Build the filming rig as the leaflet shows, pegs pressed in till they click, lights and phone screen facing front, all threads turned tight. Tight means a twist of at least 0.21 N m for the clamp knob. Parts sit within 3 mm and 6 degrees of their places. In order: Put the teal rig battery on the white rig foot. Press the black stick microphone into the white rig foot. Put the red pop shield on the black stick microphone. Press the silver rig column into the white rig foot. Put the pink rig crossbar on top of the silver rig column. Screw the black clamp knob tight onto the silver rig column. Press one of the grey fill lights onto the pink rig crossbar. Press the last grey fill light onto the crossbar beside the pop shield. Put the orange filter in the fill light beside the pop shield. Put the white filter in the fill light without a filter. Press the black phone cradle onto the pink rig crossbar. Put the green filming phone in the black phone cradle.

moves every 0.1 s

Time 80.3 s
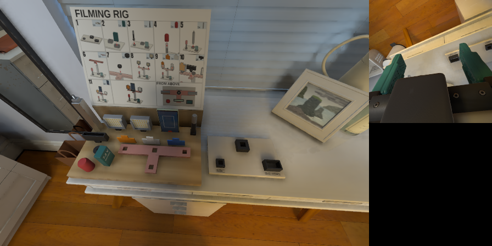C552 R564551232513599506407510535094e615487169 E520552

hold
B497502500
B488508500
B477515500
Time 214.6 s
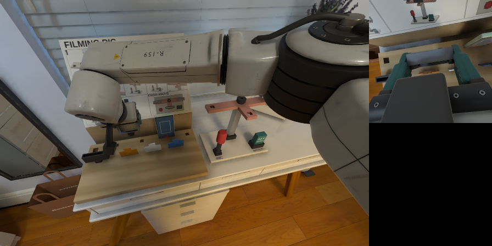C544 R455582338487580558598500522070e542517290 E504544

R549468497
R549468497
R549468497
R550469498e549482486
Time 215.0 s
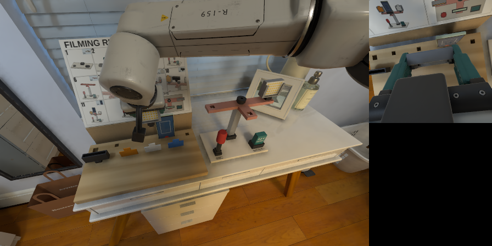C544 R472570337487580558598500522070e563507287 E504544

R551471500e549486484
R551473502
R552475505
R553479509
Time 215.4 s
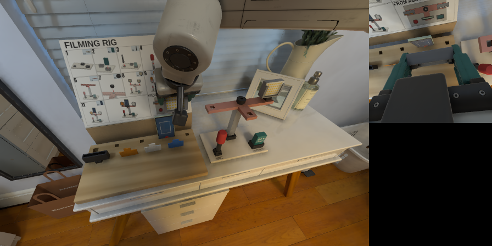C544 R496558337487580558598500522070e583502279 E504544

R552485515
R550492519500499500500
R545498521
R538503519
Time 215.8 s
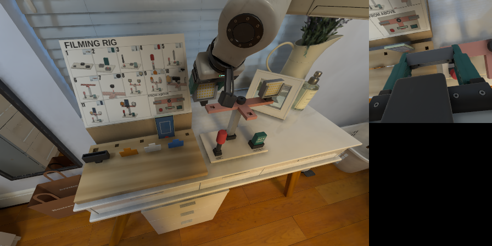C544 R518554344486581558597500523070e598503270 E504544

R524508513
R512511506
hold
R501502500
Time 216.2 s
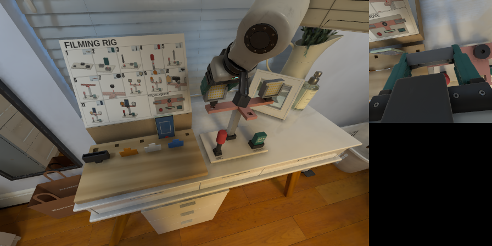C544 R524557347486581558597500523070e602506269 E504544

hold
hold
R499503499500501500500
R499507499
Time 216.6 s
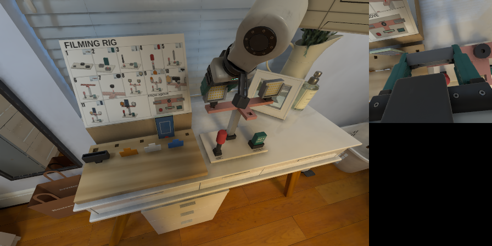C544 R524559347487581558598500522070e602506269 E504544

R499508499500501500500
R500507500
R500505500
hold
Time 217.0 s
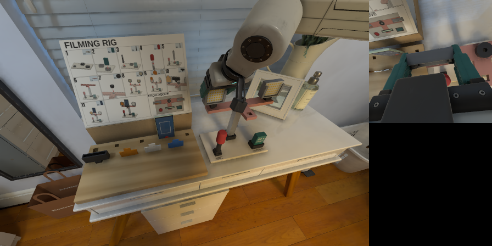C544 R524561347487580558598500521070e601507269 E504544

hold
hold
R500505500
R500509500
R500512500
